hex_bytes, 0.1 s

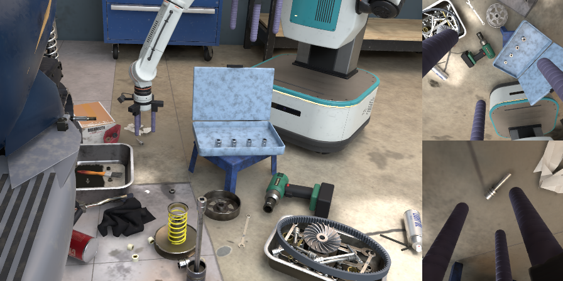R -212 789 1487, 0 100 1, -54 -1 84, 64. L 132 273 1104, 0 100 0, -81 0 59, 116. Camera 862, 4 48 88, 100 -7 0

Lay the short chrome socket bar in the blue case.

7FA7FB80D8008008007388007FF800800800800000
